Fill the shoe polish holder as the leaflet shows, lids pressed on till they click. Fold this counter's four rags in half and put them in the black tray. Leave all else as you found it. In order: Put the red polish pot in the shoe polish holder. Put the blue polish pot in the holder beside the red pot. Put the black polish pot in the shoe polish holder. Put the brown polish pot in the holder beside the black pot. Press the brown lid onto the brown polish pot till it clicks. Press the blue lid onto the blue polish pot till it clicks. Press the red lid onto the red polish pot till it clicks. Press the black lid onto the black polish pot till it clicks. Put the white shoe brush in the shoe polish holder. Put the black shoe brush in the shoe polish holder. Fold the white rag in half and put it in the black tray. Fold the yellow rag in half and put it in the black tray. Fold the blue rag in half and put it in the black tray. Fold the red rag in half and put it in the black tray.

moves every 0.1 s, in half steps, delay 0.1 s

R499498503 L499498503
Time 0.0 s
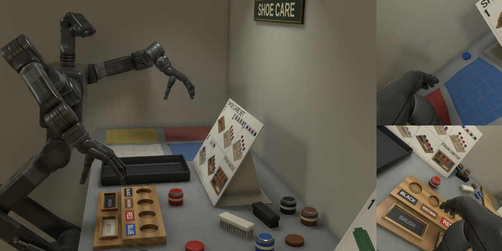C515 R440628555500600500599500514096t515488623i521606624m504606625r487607622l472604602e373538597 L495598723500600500401500486096t515512623i521394624m504394625r487393622l472396602e448565795

hold
Ri501500500r500489501l500498501
Ri502500500m501500500r500458494l502476507
Ri502500500m502500500r502437467l506446496
Rm502500500r503450447l507439468
Rr502477457l505462455
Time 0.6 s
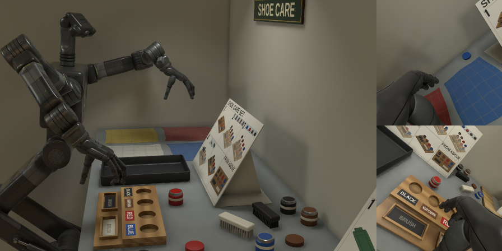C515 R440628555500600500599500514096t515488623i523605624m505606625r488562613l474577609e373538597 L495598723500600500401500486096t515512623i521394624m504394625r487393622l472396602e448565795

Rl501489465
Rl500500486
Ri501498501r500501495l500501494
R506498503500502500500t500506501i500491501m500494500
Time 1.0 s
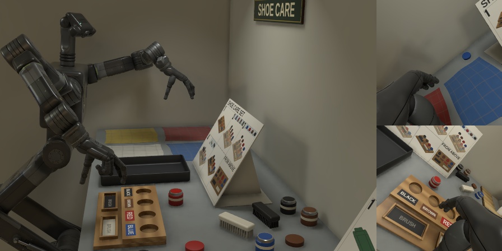C515 R440628555500600500599500514096t515488623i523606624m506606625r490539571l478538563e373538597 L495598723500600500401500486096t515512623i521394624m504394625r487393622l472396602e448565795

R518498509500504500500t500511501i500486501m500488500
R538500517500510500500t500511501i500488500m500488500
R559502523500516500500t500506500i500497500m500490500
R576506529500522500500t500506500i500498500m500495500 L501500502
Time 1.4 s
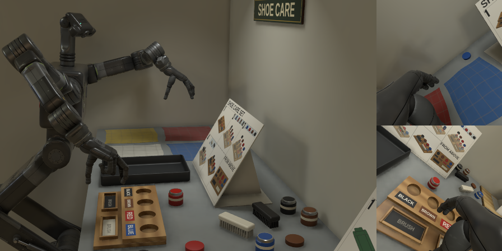C515 R443628556500600500599500511081t515498624i523592626m506596625r490540566l478539560e375538597 L494597723500600500401500486096t515512623i521394624m504394625r487393622l472396602e448565795

R584506531500522500500t500505501i500497500m500498500l501500499
R585506533500524500500t500514501i500492500m500495500r500500497l501500497
R585504533497524499500t500503500i501500500m500498500r500500499l500500499
R585504535499524498500t500508499i500498500m500495499r500500499l500500499
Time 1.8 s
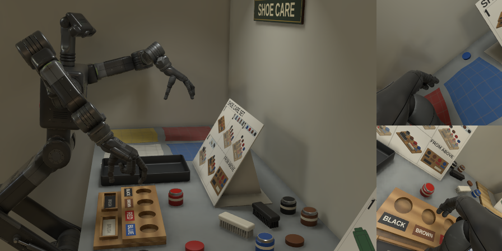C515 R459630561499600501600501496068t515506625i523588626m506590625r490540566l479539559e386535597 L495598723500600500401500486096t515512623i521394624m504394625r487393622l472396602e448565795

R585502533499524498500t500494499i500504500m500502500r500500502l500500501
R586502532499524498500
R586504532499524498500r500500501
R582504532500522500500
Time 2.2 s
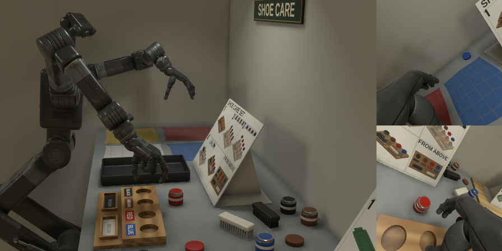C515 R476631567500600500598500480068t515506624i524589626m506589625r490540566l479539559e401533601 L495598723500600500401500486096t515512623i521394624m504394625r487393622l472396602e448565795

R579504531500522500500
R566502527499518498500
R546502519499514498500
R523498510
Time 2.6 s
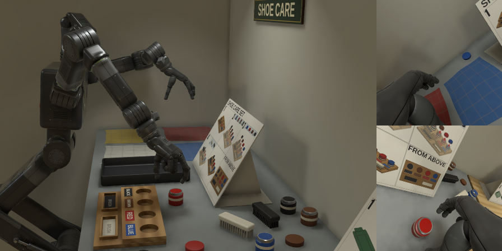C515 R491633573499600500594501466071t515504624i524590626m506590625r490540566l479539559e419532609 L495598723500600500401500486096t515512623i521394624m504394625r487393622l472396602e448565795

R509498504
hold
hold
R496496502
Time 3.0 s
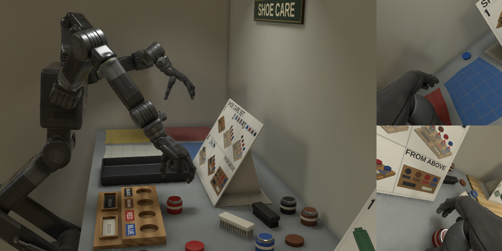C515 R495633574500600500593500463071t515504624i524590626m506590625r490540566l479539559e423532611 L495598723500600500401500486096t515512623i521394624m504394625r487393622l472396602e448565795

R498496501500502500500t500501500i500498500m500498500
R497498495500506500500t500505500i500499500
R495500487500510500500t500510500i500497500m500496500r500500497l500500498
R495504473499518498500t500502500i500500499m500499500r501500500l500500501
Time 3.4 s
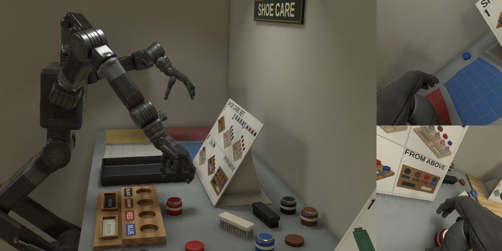C515 R495633573500600500592500461069t515505624i524589626m506589625r490540566l479539559e423532611 L495598723500600500401500486096t515512623i521394624m504394625r487393622l472396602e448565795

R495506464499524498500t500497500i500499500m500501500r500500501
R494508458500530500500
R495508455500530500500
R496512457500532500500
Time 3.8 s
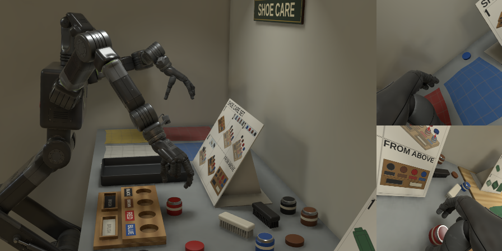C515 R494635567500600500586500448066t515507624i524588625m506588625r490540566l478539560e427534613 L495598723500600500401500486096t515512623i521394624m504394625r487393622l472396602e448565795

R496516462500530500500
R495528473
R495538487498508501500
R497546495
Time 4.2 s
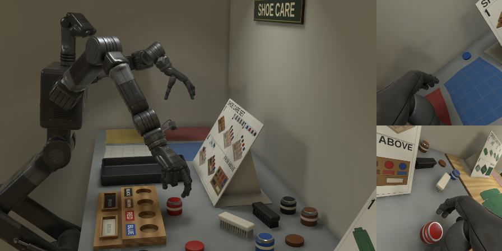C515 R494638559500600501575501434067t515506624i524588626m506589625r490540566l478539560e434538615 L495598723500600500401500486096t515512623i521394624m504394625r487393622l472396602e448565795

R497544499
R496536502
R497522504
R499508503
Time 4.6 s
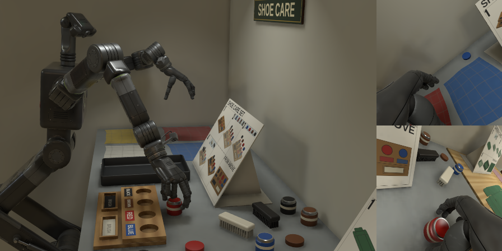C515 R494647558499600500574501433067t515506624i524588626m506589625r490540566l478539560e435544612 L495598723500600500401500486096t515512623i521394624m504394625r487393622l472396602e448565795

hold
hold
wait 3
R497494504
R496492505
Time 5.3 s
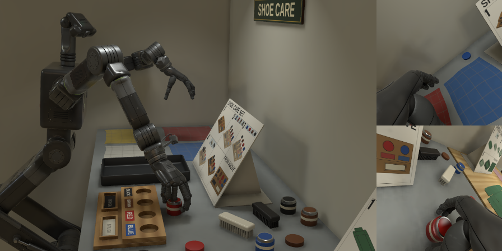C515 R494649558499600500574500433067t515506624i524588626m506589625r490540566l478539560e435545611 L495598723500600500401500486096t515512623i521394624m504394625r487393622l472396602e448565795

hold
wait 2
R498498501t500503500i500498500m500497500
Rt500506500i500496500m500495500
hold
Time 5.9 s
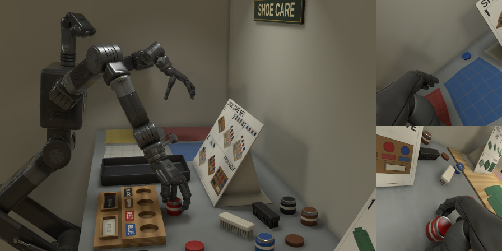C515 R494648559499600500574500433065t515507624i524587626m506587625r490540566l478539560e435544611 L495598723500600500401500486096t515512623i521394624m504394625r487393622l472396602e448565795

Rt500505500i500496500m500495500
Rt500504500i500496500m500495500
Rt500504500i500496500m500495500
Rt500504500i500495500m500501500
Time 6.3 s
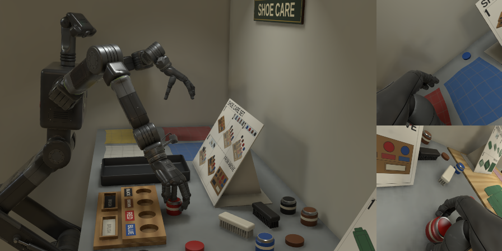C515 R494649559500600500574500433053t515513624i524582626m506581625r490540566l478539560e435544611 L495598723500600500401500486096t515512623i521394624m504394625r487393622l472396602e448565795

Rt500504500i500495500
Rt500504500i500495500
Rt500504500i500494500
Rt500504500i500494500
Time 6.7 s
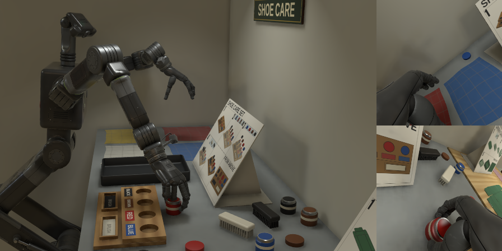C515 R494649559500600500574500433045t515518624i524575626m506583625r490540566l478539560e435544611 L495598723500600500401500486096t515512623i521394624m504394625r487393622l472396602e448565795

Ri500494500
Rt500506499i500496499m500496499r500500499l501500499
Rt502520496i499490498m500489498r500500497l501500497
Rt503533489i498484495m500484496
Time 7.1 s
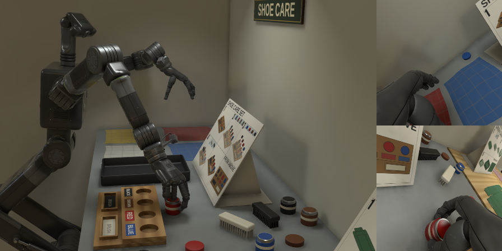C515 R494649559499600500574500433042t515520624i524573626m506581625r490540566l479539560e435544611 L495598723500600500401500486096t515512623i521394624m504394625r487393622l472396602e448565795

Rt504534488i498482495m500485496r500500497l501500497
Rt504535488i497479494m500483496r500500497l501500497
Rt504533488r500500497
Rt504534488r500500497l500500498
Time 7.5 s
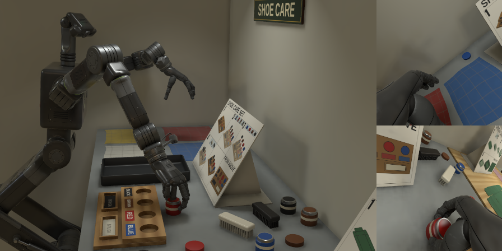C515 R494649559499600500574500433037t515523624i524572625m506578625r490540562l479539556e435544611 L495598723500600500401500486096t515512623i521394624m504394625r487393622l472396602e448565795

Rr500500497l500500498
hold
Rt504535487r500501498l500501498
R498490501
R498482501
